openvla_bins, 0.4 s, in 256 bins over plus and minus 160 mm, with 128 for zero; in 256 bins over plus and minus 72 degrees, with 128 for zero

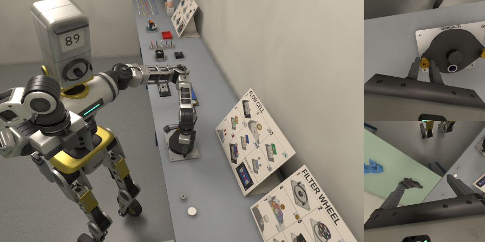R -281 100 643, -3 73 68, 55 -56 62, 110. L 14 131 1202, -3 73 68, 15 -67 73, 24. Base. Camera 1833, 3 -73 -68

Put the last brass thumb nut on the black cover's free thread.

128 128 128 128 128 128 255 128 136 136 128 128 128 1 128 128 128
